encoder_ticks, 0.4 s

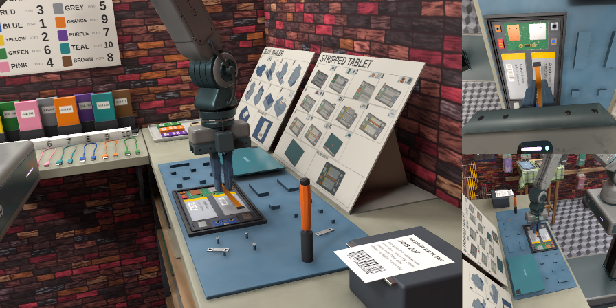R joints 5 45 21 110 -30 30 -60, 532 92 54, 0 0 -100, 99 11 0, 9. Torso joints 571. Base. Camera 405 -748 359, 17 95 -28, 98 -19 -8
2107,2564,2282,3295,1709,2393,1361,9,571,0,0,2048

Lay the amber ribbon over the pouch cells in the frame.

2045,2572,2255,3321,1711,2355,1440,7,571,0,0,2048
